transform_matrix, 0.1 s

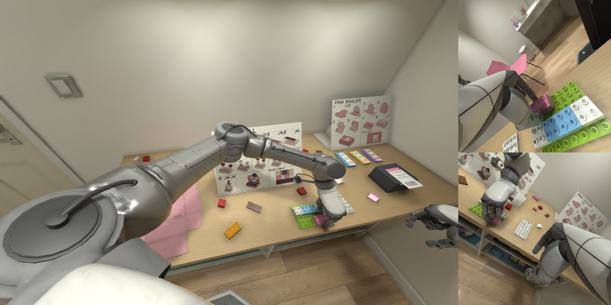R 575 -372 144, 0 0 -100, 79 61 0, 22, tips 14 24 134, 16 77 136, 7 47 80, -10 43 71. L 566 -148 32, 12 -15 -98, 75 67 -1, 13, tips 15 -30 133, 19 -71 135, 7 -48 68, -11 -46 60. Base. Head 29 41. Camera 130 38 638, 66 36 -66, 48 -88 0
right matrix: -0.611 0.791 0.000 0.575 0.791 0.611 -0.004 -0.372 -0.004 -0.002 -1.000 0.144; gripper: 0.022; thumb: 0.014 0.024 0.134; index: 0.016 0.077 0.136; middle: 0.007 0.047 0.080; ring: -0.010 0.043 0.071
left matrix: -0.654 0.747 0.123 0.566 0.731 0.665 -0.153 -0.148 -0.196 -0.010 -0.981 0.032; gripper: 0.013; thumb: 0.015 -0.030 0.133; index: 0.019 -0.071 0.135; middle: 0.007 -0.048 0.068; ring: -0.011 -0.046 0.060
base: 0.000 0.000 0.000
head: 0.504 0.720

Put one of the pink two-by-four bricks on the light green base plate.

right gripper: 0.023; index: 0.016 0.077 0.135; middle: 0.007 0.047 0.079
left matrix: -0.654 0.747 0.123 0.565 0.731 0.665 -0.152 -0.151 -0.195 -0.010 -0.981 0.032; gripper: 0.000; thumb: 0.029 -0.058 0.123; index: 0.021 -0.043 0.125
head: 0.503 0.720
